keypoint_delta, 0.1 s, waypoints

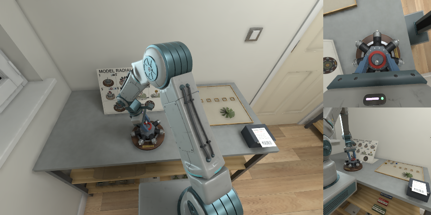R -81 662 464, 34 94 -3, -8 0 -100, 52. Base. Head -5 48. Camera 767, 0 74 67, 100 0 0

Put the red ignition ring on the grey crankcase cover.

R500509499499500496500501508 B500500500 E503501
